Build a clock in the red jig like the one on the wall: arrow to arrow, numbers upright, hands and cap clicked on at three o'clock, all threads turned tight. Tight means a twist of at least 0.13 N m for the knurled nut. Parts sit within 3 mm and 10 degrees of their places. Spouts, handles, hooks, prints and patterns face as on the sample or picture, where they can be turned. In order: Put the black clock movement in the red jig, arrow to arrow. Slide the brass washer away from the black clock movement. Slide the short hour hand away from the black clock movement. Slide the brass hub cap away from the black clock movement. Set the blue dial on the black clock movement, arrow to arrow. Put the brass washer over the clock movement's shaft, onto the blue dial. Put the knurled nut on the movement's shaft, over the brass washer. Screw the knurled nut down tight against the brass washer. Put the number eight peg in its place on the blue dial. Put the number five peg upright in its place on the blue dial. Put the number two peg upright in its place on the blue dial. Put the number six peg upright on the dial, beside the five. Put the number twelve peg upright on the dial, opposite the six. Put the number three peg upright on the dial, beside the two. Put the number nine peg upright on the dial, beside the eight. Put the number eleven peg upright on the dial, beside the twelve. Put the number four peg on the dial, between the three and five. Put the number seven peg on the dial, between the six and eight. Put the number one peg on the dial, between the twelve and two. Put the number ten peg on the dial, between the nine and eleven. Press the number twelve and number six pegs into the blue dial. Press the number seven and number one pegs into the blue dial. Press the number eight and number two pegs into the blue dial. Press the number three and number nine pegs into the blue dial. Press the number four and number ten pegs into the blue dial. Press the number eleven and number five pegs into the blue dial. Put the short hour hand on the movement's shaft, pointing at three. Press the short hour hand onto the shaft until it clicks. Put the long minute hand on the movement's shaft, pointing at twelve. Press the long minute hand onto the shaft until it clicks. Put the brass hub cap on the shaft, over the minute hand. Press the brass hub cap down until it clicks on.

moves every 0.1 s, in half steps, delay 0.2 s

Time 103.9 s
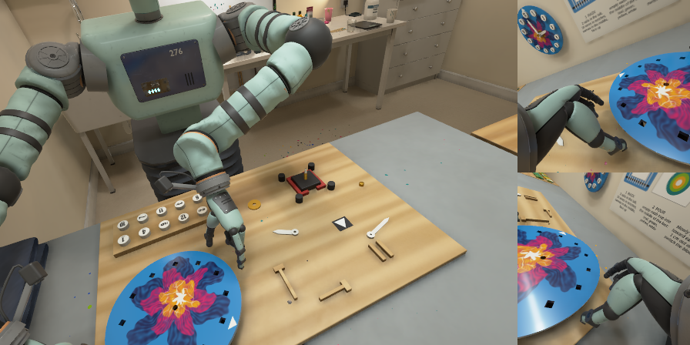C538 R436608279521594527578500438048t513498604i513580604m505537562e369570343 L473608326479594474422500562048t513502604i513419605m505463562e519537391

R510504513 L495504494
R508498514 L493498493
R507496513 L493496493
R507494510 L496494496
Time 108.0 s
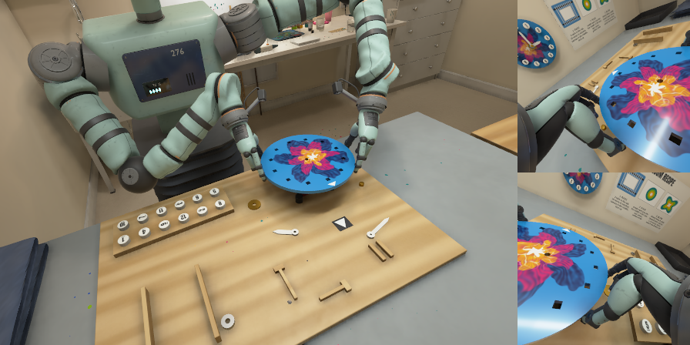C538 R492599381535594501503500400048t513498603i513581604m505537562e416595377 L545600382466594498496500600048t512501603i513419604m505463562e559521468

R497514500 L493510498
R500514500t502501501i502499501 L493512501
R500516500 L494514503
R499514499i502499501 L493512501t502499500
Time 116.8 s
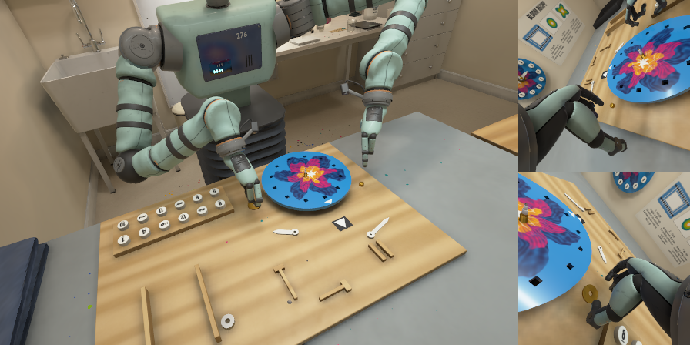C538 R485611365500600500541499409027t513512591i513567592m505537562e407598392 L556602390500600500528500596048t513502603i512420605m505463562e596521466

hold
R499498501
hold
L499498501
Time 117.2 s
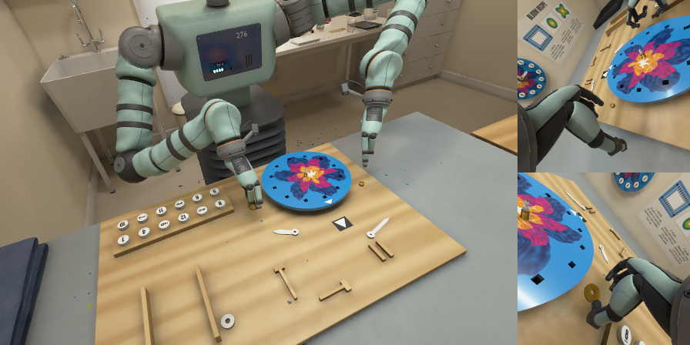C538 R485612365500600500541500409027t513512591i513567592m505537562e407598392 L556602390500600500527500596048t513502603i512420605m505463562e596521466

L500498503
hold
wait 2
R500510503
R500522503
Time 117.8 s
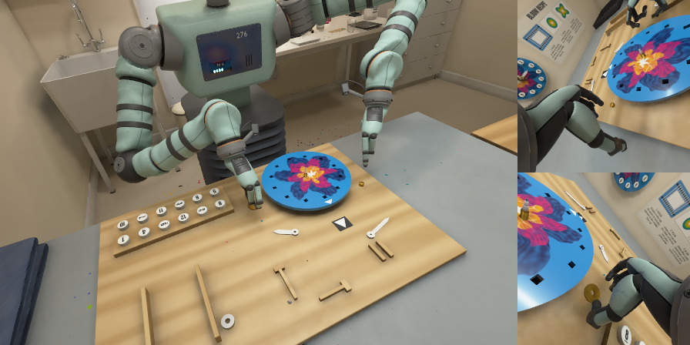C538 R485612365500600500541500409027t513512591i513567592m505537562e407598392 L556602390500600500527500596048t513502603i512420605m505463562e596521466

R500524503
R499518501
R499508501
hold
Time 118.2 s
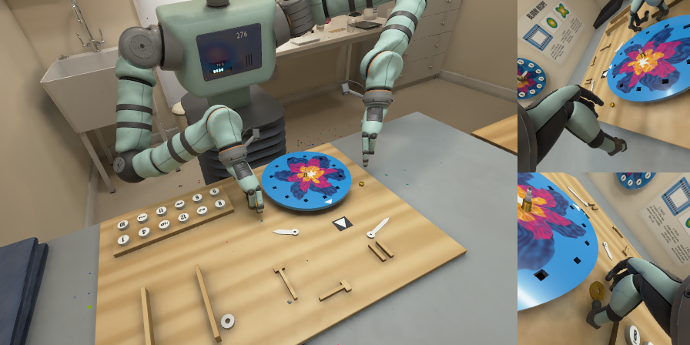C538 R485616365500600500541500409027t513512591i513567592m505537562e405599393 L556602390500600500527500596048t513502603i512420605m505463562e596521466

hold
Rt501505500i501495500
hold
hold
Rt500502500i500495500
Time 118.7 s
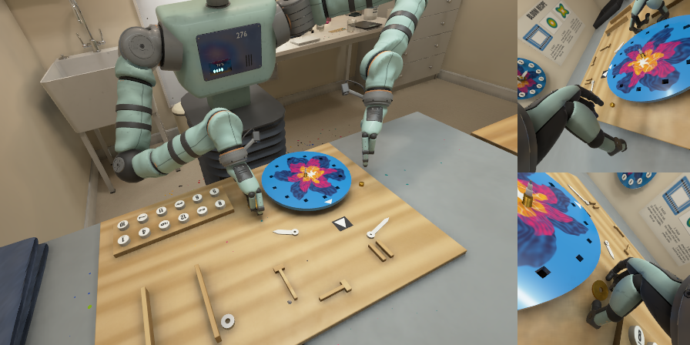C538 R485617365500600499541499409024t514514591i513565591m505537562e405599393 L556602390500600500527500596048t513502603i512420605m505463562e596521466

Ri500495500
Rt500499500
Rt499496500i500495500
R499500501
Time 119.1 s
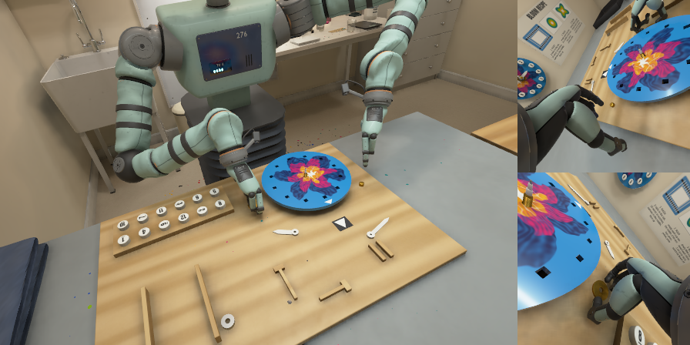C538 R485617365500600499541499409018t514517591i514560591m505537562e405599393 L556602390500600500527500596048t513502603i512420605m505463562e596521466

Ri500496500
Ri501496500
Ri501496500
Rt500500501i500500501
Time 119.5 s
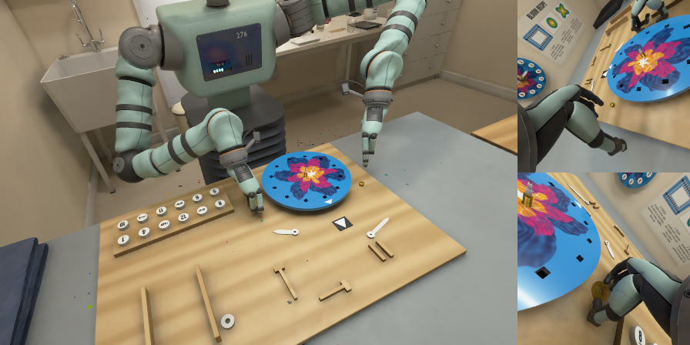C538 R485617365500600500541500409019t513515590i514556591m505537562e405599393 L556602390500600500527500596048t513502603i512420605m505463562e596521466

Rt500503500i500499500m500500499
Rt501504499i500498499m500500497
R499492501t500505499i500497499
R499480501t501504499i501496499m500500497
